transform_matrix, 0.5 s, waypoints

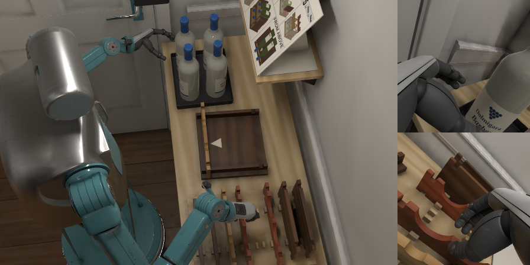R 442 -328 117, 2 1 -100, 96 -26 2, 23, tips 15 28 125, 24 66 125, 7 65 125. L 453 396 122, 72 -57 -41, -62 -78 0, 87, tips 15 4 124, 21 -98 126, 4 -98 125. Base. Camera 130 -742 1671, 17 43 -89, 93 -37 0
right matrix: 0.264 0.964 0.019 0.442 0.964 -0.264 0.006 -0.328 0.011 0.017 -1.000 0.117; gripper: 0.023; thumb: 0.015 0.028 0.125; index: 0.024 0.066 0.125; middle: 0.007 0.065 0.125
left matrix: 0.318 -0.621 0.717 0.453 -0.252 -0.784 -0.567 0.396 0.914 0.000 -0.406 0.122; gripper: 0.087; thumb: 0.015 0.004 0.124; index: 0.021 -0.098 0.126; middle: 0.004 -0.098 0.125
base: 0.000 0.000 0.000

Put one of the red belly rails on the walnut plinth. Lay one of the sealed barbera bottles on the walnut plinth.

right matrix: 0.265 0.964 0.018 0.447 0.964 -0.265 -0.001 -0.342 0.004 0.017 -1.000 0.104; thumb: 0.015 0.027 0.125; index: 0.024 0.065 0.125
left matrix: 0.319 -0.620 0.717 0.453 -0.253 -0.784 -0.567 0.396 0.914 0.000 -0.407 0.122; thumb: 0.015 0.004 0.125; middle: 0.004 -0.097 0.125
